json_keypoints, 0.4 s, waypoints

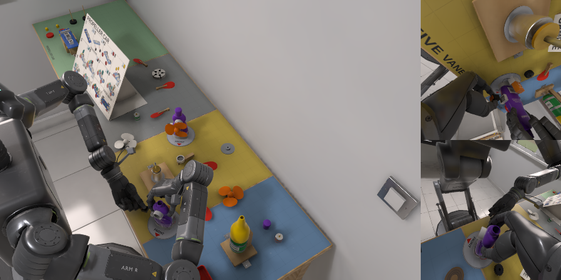R 336 -107 100, -22 -14 -97, -57 82 1, 42, tips 17 17 124, 24 76 125, 5 74 125, -10 41 56, -22 41 51. L 291 -44 56, 23 -97 -5, 6 -3 100, 1, tips 16 -34 124, 17 -57 125, 7 -45 62, -10 -43 56, -22 -42 50. Base. Camera 170 -694 1168, 33 55 -77, 86 -51 0
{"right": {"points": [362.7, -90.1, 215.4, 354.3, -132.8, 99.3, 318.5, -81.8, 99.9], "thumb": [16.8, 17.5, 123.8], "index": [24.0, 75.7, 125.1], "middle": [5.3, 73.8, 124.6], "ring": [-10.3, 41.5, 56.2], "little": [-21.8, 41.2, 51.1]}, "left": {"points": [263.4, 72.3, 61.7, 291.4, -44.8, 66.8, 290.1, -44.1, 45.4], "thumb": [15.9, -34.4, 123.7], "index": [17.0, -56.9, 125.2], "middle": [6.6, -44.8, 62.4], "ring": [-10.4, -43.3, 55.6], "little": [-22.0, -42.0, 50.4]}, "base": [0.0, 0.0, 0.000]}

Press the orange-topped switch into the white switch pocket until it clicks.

{"right": {"points": [360.9, -89.0, 209.6, 350.3, -126.8, 93.7, 322.6, -87.8, 93.4], "thumb": [14.8, 39.5, 118.9], "index": [22.5, 64.4, 123.3], "middle": [6.3, 64.9, 121.6], "ring": [-10.2, 43.4, 55.4], "little": [-21.4, 41.2, 50.8]}, "left": {"points": [270.6, 61.0, 61.8, 298.6, -56.1, 66.1, 297.4, -55.4, 46.2], "thumb": [18.1, -48.5, 118.8], "index": [18.5, -43.5, 120.0], "middle": [6.6, -44.9, 62.4], "ring": [-10.6, -43.6, 55.3], "little": [-21.5, -41.5, 50.7]}, "base": [0.0, -0.1, 0.000]}
